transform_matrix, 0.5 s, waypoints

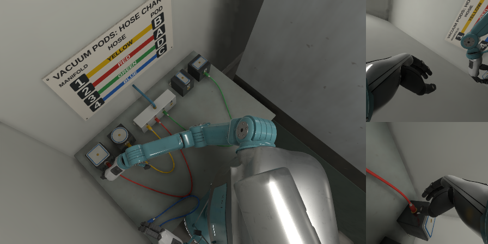R 574 -174 102, 44 -32 -84, 61 79 2, 25, tips 15 27 124, 24 67 126, 6 67 125. L 373 55 270, 89 -25 -39, -31 32 -89, 25, tips 15 -26 124, 24 -67 126, 6 -67 125. Base. Camera 251 -6 1181, 1 -35 -94, -100 -4 1
right matrix: -0.659 0.608 0.442 0.574 0.519 0.794 -0.318 -0.174 -0.544 0.020 -0.839 0.102; gripper: 0.025; thumb: 0.015 0.027 0.124; index: 0.024 0.067 0.126; middle: 0.006 0.067 0.125
left matrix: -0.349 -0.307 0.886 0.373 -0.913 0.325 -0.247 0.055 -0.212 -0.895 -0.393 0.270; gripper: 0.025; thumb: 0.015 -0.026 0.124; index: 0.024 -0.067 0.126; middle: 0.006 -0.067 0.125
base: 0.000 0.000 0.000

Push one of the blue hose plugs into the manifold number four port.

right matrix: -0.840 0.090 0.536 0.486 0.089 0.996 -0.027 -0.098 -0.536 0.025 -0.844 0.098; index: 0.024 0.067 0.125; middle: 0.007 0.067 0.125
left matrix: -0.348 -0.307 0.886 0.374 -0.913 0.325 -0.246 0.055 -0.212 -0.895 -0.393 0.270; thumb: 0.015 -0.027 0.124; middle: 0.006 -0.068 0.126
